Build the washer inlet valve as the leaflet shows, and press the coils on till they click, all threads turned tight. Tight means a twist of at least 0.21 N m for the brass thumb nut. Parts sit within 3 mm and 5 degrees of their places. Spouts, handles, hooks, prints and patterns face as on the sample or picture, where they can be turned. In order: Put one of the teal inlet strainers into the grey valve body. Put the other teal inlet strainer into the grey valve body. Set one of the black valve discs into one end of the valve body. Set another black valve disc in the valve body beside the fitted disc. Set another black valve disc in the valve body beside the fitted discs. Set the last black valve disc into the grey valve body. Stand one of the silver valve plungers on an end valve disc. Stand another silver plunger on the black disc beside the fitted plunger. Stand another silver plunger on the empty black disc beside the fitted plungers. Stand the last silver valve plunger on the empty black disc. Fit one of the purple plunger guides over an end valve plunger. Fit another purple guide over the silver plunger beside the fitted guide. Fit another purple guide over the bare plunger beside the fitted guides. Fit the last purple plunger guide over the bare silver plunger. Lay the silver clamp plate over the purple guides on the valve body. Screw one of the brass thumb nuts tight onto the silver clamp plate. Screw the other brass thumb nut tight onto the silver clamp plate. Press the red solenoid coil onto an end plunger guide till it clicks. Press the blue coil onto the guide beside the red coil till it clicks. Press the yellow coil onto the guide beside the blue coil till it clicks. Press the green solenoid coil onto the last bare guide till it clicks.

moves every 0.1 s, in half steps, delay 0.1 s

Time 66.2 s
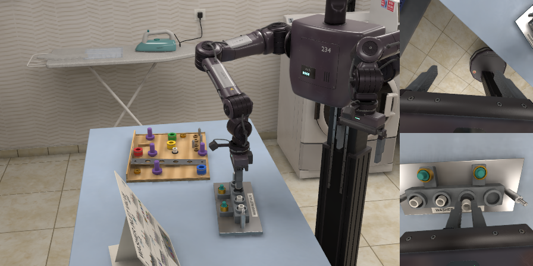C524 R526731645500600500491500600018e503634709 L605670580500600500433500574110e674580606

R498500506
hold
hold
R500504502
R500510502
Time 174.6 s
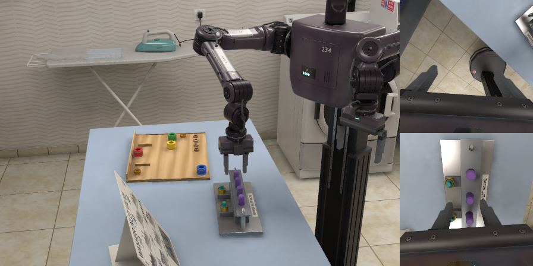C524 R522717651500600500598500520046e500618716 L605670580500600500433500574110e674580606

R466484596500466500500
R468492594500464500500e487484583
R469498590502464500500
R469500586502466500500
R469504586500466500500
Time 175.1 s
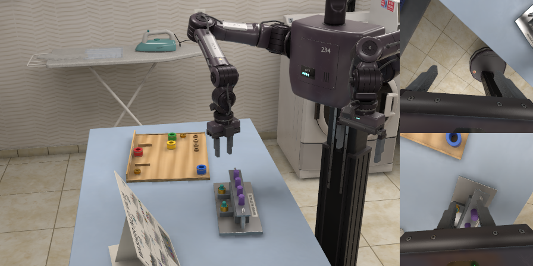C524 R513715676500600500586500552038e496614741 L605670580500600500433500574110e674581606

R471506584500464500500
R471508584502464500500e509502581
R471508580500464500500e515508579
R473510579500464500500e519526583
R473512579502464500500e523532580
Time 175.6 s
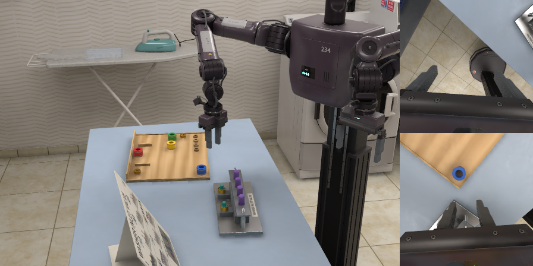C524 R504717698500600499563500578038e500618766 L605669580500600500433500574110e674580606

R471512578502466500500e530528576
R473512579500464500500
R473512577500464502500
R473514579500464502500
R473516577500464500500
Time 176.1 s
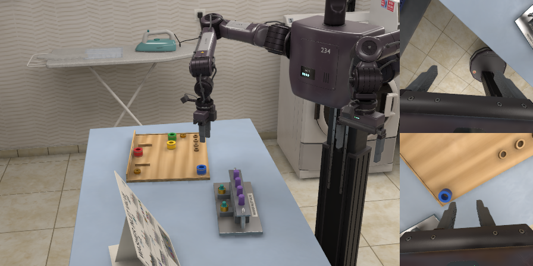C524 R496721720500600500534500594038e511627787 L605669580500600500433500574110e674581607

R471516578500464500500
R471518578500464500500e541516545
R473518581502464502500e538506536
R473520583502464502500e536502532
R471522582500464500500
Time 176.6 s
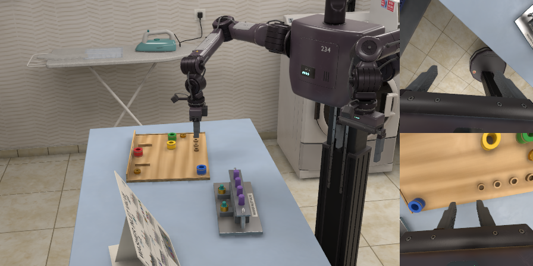C524 R488727742500600500500500600038e524631800 L605669580500600500433500574110e674580606

R469522584500464500500
R469524586500464502500
R469526590500464502500
R468528592500466500500e519504511
R471530588500468500500
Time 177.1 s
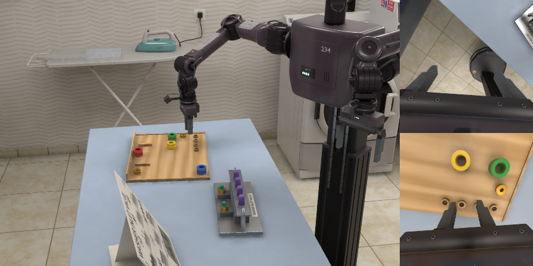C524 R479734767501600500467500595038e532631806 L605669580500600500433500574110e674581606

R471532582500472502500
R478530569500480502500
R485526545
R493516522
R500506508502500500500
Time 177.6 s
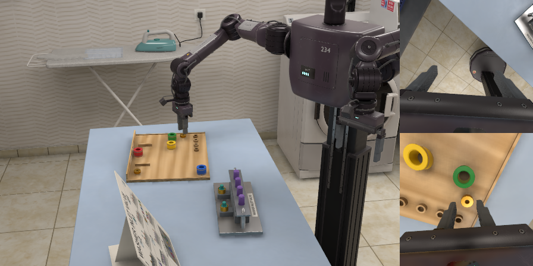C524 R473742782500600499454501589038e530631805 L605669581500600500433500574110e674581606

hold
hold
hold
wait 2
R504498496
hold
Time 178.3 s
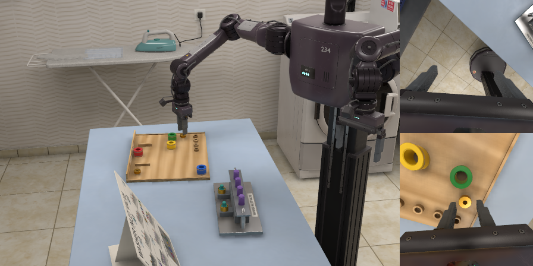C524 R473742782500600500454500589038e530631805 L605669580500600500433500574110e674581606

hold
hold
R504504500
R504512500
R502522500
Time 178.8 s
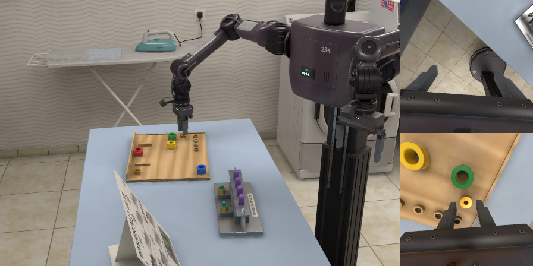C524 R473744782500600500454500589038e529630804 L605669580500600500433500574110e674581606

R502528500e475492484
R502518498
hold
hold
R504496500500500500478
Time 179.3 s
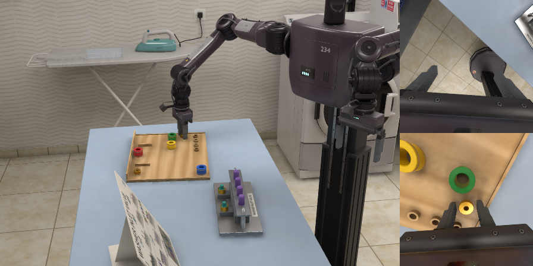C524 R473748782500600500454500589038e526630802 L605669580500600500433500574110e674581606

hold
hold
hold
hold
hold
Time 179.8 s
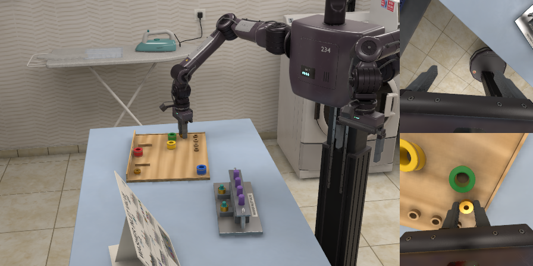C524 R473748782501600500454500589027e526630802 L605669580500600500433500574110e674580606

R502496500
R502484498
R504468492
R514462469500492502500
R522464441500484500500
R527466419500476500500
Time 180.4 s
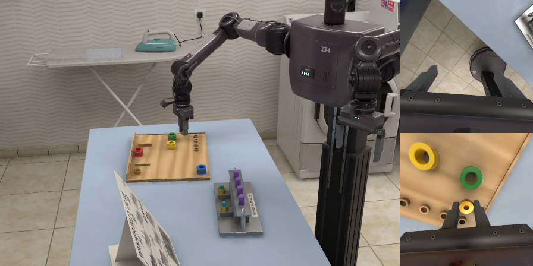C524 R476741775500600500448500586027e529629804 L605669581500600500433500574110e674580606

R530468408500470500500
R532470402500468500500
R534472402500466500500
R534474404500464500500
R532476408500464500500
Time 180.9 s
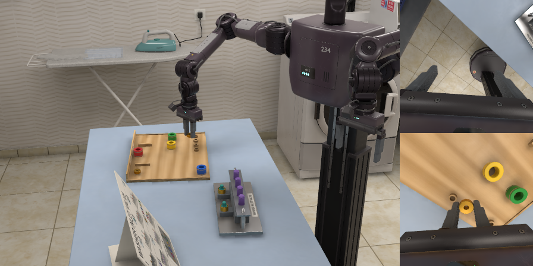C524 R484733748499600501424499565027e524629800 L605669580500600500433500574110e674580606

R531478410498464498500
R529480412498464498500
R529480414500464500500
R527482415500464500500
R527482417500464500500e451498441
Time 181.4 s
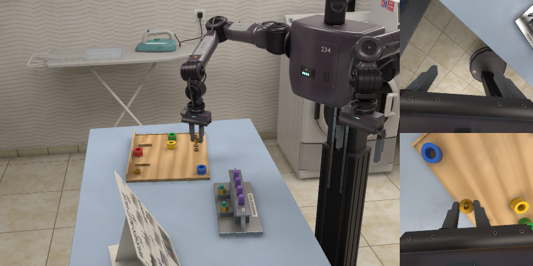C524 R491728724500600500407500535027e512630788 L605669580500600500433500574110e674580606

R529482418500466500500e452494435
R527482419500466500500e456494429
R527484421500464500500e460496428
R527484419498464500500e464494424
R527486419498464500500
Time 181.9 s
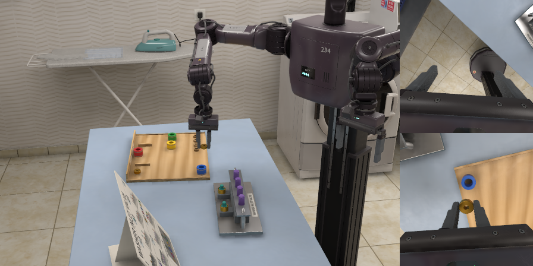C524 R498724701500600500400500502027e501628769 L605669580500600500433500574110e674581606

R527486421498464500500
R527488421500464500500
R527488421500464500500
R527488419500464500500
R527488419498466500500e495480410
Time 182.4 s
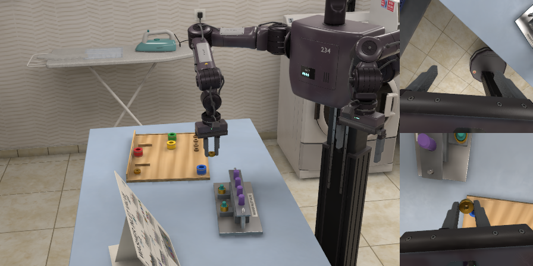C524 R505721678500600500406500467027e495627747 L605669580500600500433500574110e674581606

R527488419498466500500e501474408
R527488419498464500500e510480404
R529490420500464500500e516478403
R527488413500464500500e522476403
R527492413498464500500e530480406
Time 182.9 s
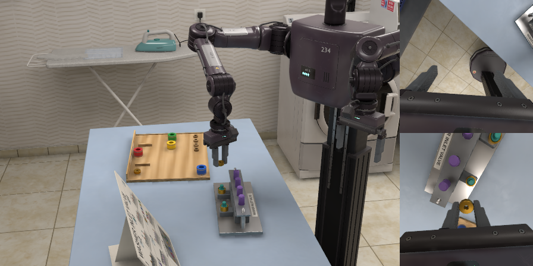C524 R513718655500600501422501437027e498620721 L605669580500600500433500574110e674580606

R529494414498464500500e533494412
R527492409498464502500e542500408
R530496408500466500500
R532500406500466500500
R532504404498466500500
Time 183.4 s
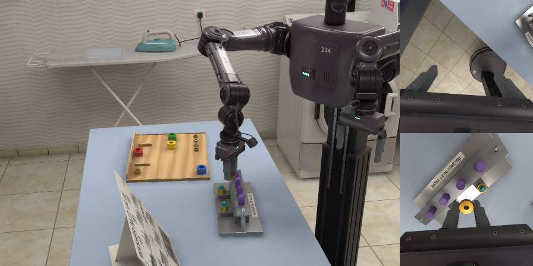C524 R521717628500600501448501415027e511619696 L605670580500600500433500574110e674581606

R532508404498468500500
R527520411498472502500
R525528423498476502500
R517530451498486500500
R507528476
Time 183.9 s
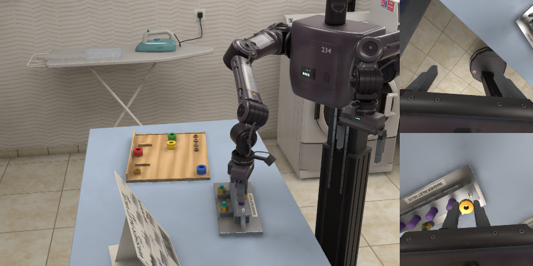C524 R528724605500600501470501405027e532627676 L606670580500600500432500574110e674581606

R500516496
hold
R498498506
hold
hold
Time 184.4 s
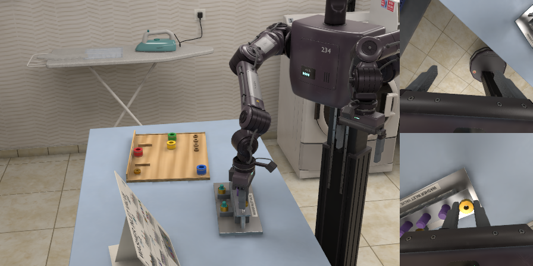C524 R528726604500600500470500405027e534629675 L605670580500600500433500574110e674581606

hold
hold
R499498510
R497498512
hold
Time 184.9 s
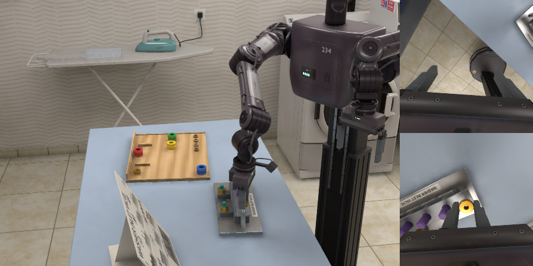C524 R528726605500600500470500405027e533629676 L605670580500600500433500574110e674581606

R500498506
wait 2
R502504506
R500512506
R500516506
R500516504
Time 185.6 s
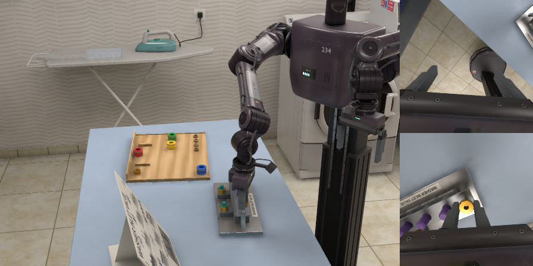C524 R528728605500600500470500405027e534630675 L605670580500600500433500574110e674581606

R500514504
R502510506
R502504506
hold
hold
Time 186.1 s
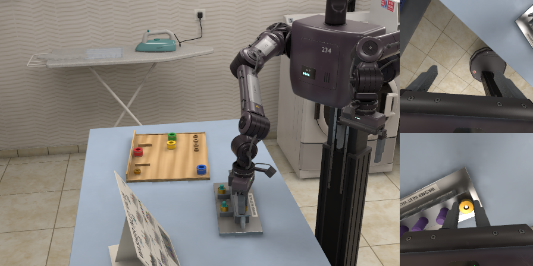C524 R528731605500600500470500405027e535632675 L606670580500600500433500574110e674581606

R502504506500532500500
R502504506500566500500
R502504506500586500500
R502504506500600500500
R502504506500606500500
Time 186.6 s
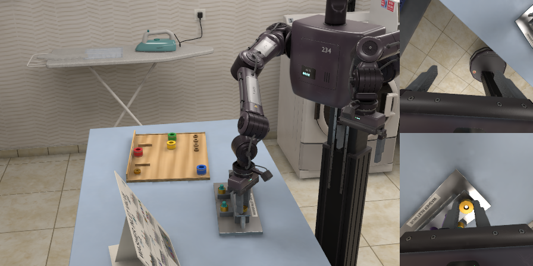C524 R528731605500600500427500432027e535636675 L605670580500600500433500574110e674580606

R502502506500608500500
R502502506500610500500
R502502506500608500500e510510495
R504502506500608500500
R504502506500608500500e510506495
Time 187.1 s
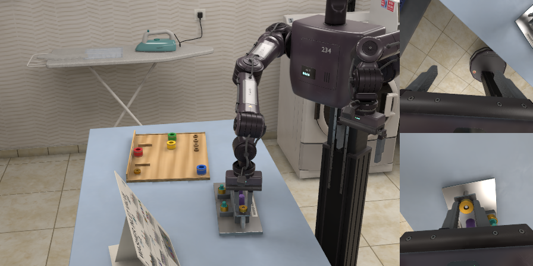C524 R528731605500600500403500526027e535639675 L605670580500600500433500574110e674581606

R504502504500608500500e512502495
R502502504500608500500e512502495
R502502504500608500500
R502502504500608500500e512504495
R502502504500608500500
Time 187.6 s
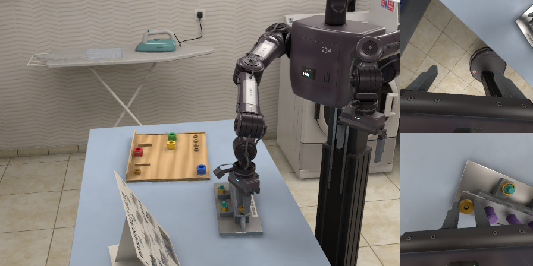C524 R528731605500600500472500596027e536639675 L606669580500600500433500574110e674581606

R502502504500608500500e510502495
R502502504500608500500
R502502504500608500500e512504493
R502502504500608500500
R502502504500608500500e510500497
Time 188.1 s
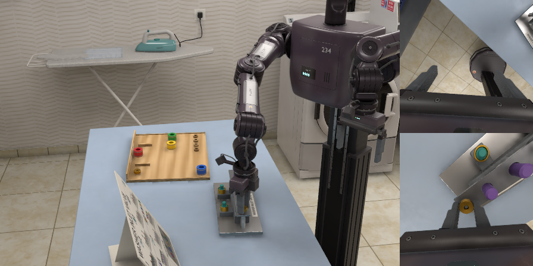C524 R528731605500600500567500574027e537639675 L605669580500600500433500574110e674580606

R502502504500608500500
R500502504500608500500e508502496
R500502504498608500500
R500502506498608500500e504506498
R500500506500608500500e510500497
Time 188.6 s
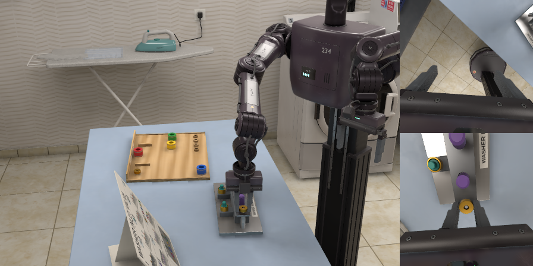C524 R528731605500600500598500481027e536639675 L606669580500600500433500574110e674580606

R500500506500606500500
R502500506498594500500
R502500506500576500500
R502500506500544500500
hold
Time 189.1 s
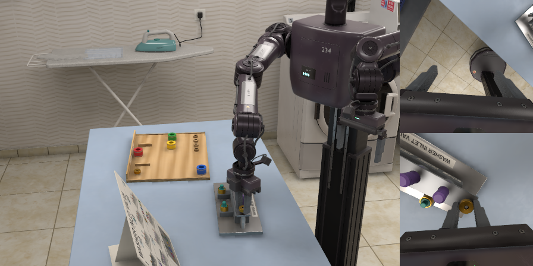C524 R528731605500600500551500414027e537641675 L605669580500600500433500574110e674581606

hold
hold
R502500506500500500510
R502500506500500500507
hold
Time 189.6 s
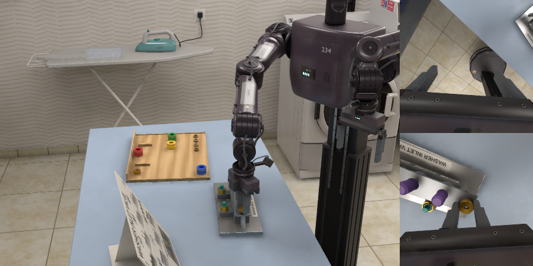C524 R528731605500600500548500412027e537641675 L605669580500600500433500574110e674581606

hold
hold
hold
R502498506500482500500
R502498506498452500500
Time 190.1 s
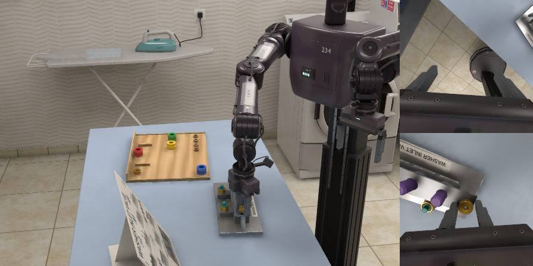C524 R528731605500600501553500415034e538641675 L605670580500600500433500574110e674581606

R502496506498426500500e496480498
R500496508500408500500
R502496508500398500500
R504498506500396500500
R500498506500396500500
